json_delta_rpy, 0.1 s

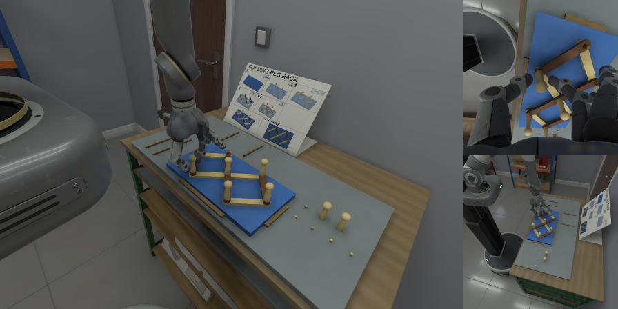R 454 97 89, 9 -2 -100, 100 3 9, 29, tips 0 -28 175, 30 113 166, 0 24 177, -30 114 166. Base. Camera 67 -306 493, 69 46 -56, 59 -80 6

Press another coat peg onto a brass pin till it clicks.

{"arm": {"position": {"x": 0.1, "y": 0.1, "z": 5.0}, "grip": 0.20, "index": {"index_x": 0.0, "index_y": 1.4, "index_z": -2.0}, "ring": {"ring_x": 0.0, "ring_y": 1.6, "ring_z": -1.6}}}
